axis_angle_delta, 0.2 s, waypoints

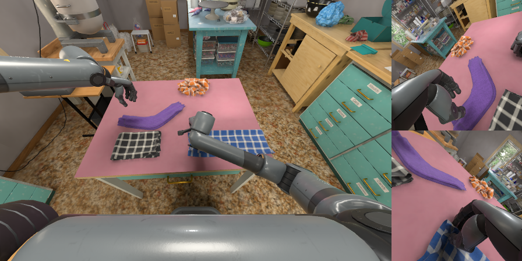R 514 6 132, -3 -2 -100, 98 21 -3, 18, tips 17 32 122, 25 65 124, 6 68 124, -14 66 121. L 579 306 289, -14 6 -99, -92 36 15, 29, tips 17 -24 123, 26 -70 125, 6 -70 125, -15 -70 121. Base. Head 0 54. Camera 122 0 696, 58 0 -81, 0 -100 0

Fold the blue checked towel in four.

right position: -0.1 -0.1 -0.4; rotation: -0.17 0.98 -0.09 0.8; gripper: 0.1; thumb: 0.1 1.3 -0.3; index: -0.1 -0.7 -0.1; middle: 0.0 -0.6 -0.1; ring: 0.0 -0.3 0.0
left position: 0.0 0.0 -0.1; gripper: 2.9; thumb: 0.0 0.0 0.0; index: 0.0 0.0 0.0; middle: 0.0 0.1 0.0; ring: 0.0 0.0 0.0
base: 0.0 0.0 0.0
head: 0.0 -0.1
